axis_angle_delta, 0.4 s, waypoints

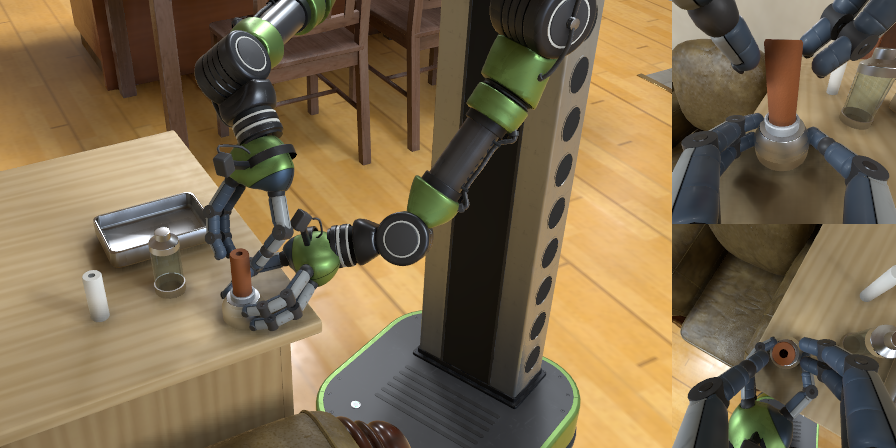R 554 0 102, 46 8 -88, 17 -99 -1, 33, tips 0 -25 146, 12 25 147, -12 25 147. L 558 -1 20, 94 -24 -23, -27 -96 -7, 47, tips 0 32 145, 12 -30 146, -12 -35 145. Base. Camera 1147 661 751, -63 -53 -57, -64 77 -1

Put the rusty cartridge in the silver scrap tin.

right position: 0.2 0.1 -0.8; rotation: 0.43 -0.89 -0.14 0.1; gripper: 1.9; thumb: 0.0 0.8 0.0; index: 0.0 -0.8 0.0; middle: 0.0 -0.8 0.0
left position: 0.0 0.0 0.0; rotation: -0.66 -0.74 -0.14 0.1; gripper: 3.2; thumb: 0.0 -3.3 -1.1; index: 0.0 2.8 -0.9; middle: 0.0 2.9 -0.9
